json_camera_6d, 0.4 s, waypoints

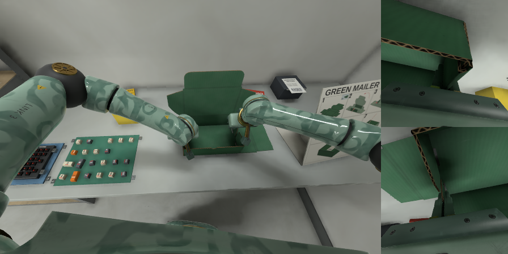R 197 -2 639, -2 23 97, -100 6 -3, 2. L -30 30 636, -3 10 99, -100 6 -4, 9. Base. Head 6 54. Camera 560, 0 -59 -81
{"right": {"position": [0.197, -0.002, 0.639], "rotation": [0.063, 0.971, -0.232, -0.998, 0.056, -0.034], "gripper": 0.002}, "left": {"position": [-0.030, 0.030, 0.636], "rotation": [0.061, 0.993, -0.101, -0.998, 0.058, -0.036], "gripper": 0.009}, "base": [0.000, 0.000, 0.000], "head": [0.105, 0.944]}

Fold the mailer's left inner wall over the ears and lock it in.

{"right": {"position": [0.197, 0.000, 0.641], "rotation": [0.065, 0.969, -0.238, -0.998, 0.060, -0.031], "gripper": 0.000}, "left": {"position": [-0.032, 0.039, 0.650], "rotation": [0.066, 0.993, -0.098, -0.997, 0.063, -0.037], "gripper": 0.008}, "base": [0.000, 0.000, 0.000], "head": [0.105, 0.944]}
